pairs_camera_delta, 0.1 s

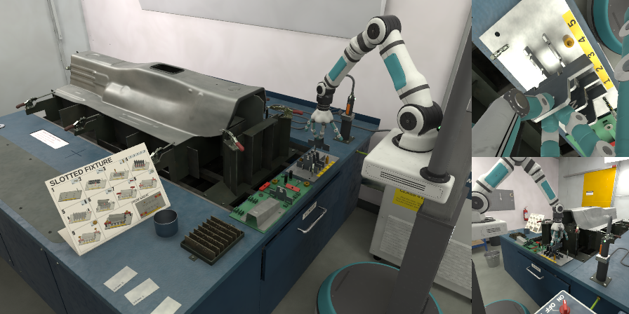R 424 -105 1838, 0 87 50, -61 39 -69, 2, tips 0 -8 146, 100 -33 140, 6 8 148, -6 8 148, -89 -29 145. Base. Camera 996, 0 -87 -50

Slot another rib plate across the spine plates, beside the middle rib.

position x=+0 y=+26 z=+16 rotation rx=+0.4 ry=+0.1 rz=-0.1 grip=-1 thumb thumb_x=+0 thumb_y=+17 thumb_z=-11 index index_x=+0 index_y=+0 index_z=+0 middle middle_x=-11 middle_y=-15 middle_z=-12 ring ring_x=+10 ring_y=-14 ring_z=-11 little little_x=+0 little_y=+0 little_z=+0 | base forward=+0 left=+0 turn_left=+0.0
